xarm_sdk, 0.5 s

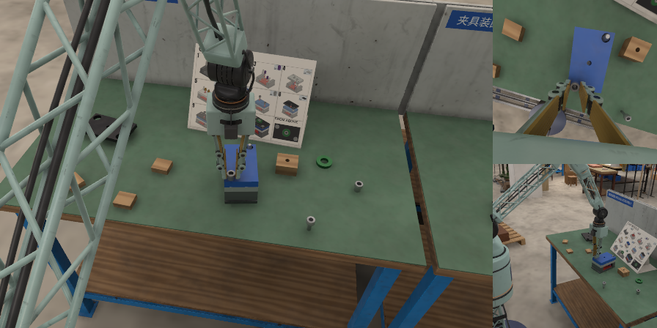R 770 -120 133, 0 0 -100, 19 -98 0, 25. Base. Camera 10 -265 943, 69 9 -71, 15 -99 2
arm.set_servo_cartesian([770.0, -120.5, 132.7, -179.8, 0.0, 10.8])
arm.set_gripper_position(121)
base.move(0.0, 0.0, 0.0)

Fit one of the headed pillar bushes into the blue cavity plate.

arm.set_servo_cartesian([769.8, -120.5, 122.6, -179.8, -0.1, 10.8])
arm.set_gripper_position(94)
base.move(0.0, -0.1, 0.0)
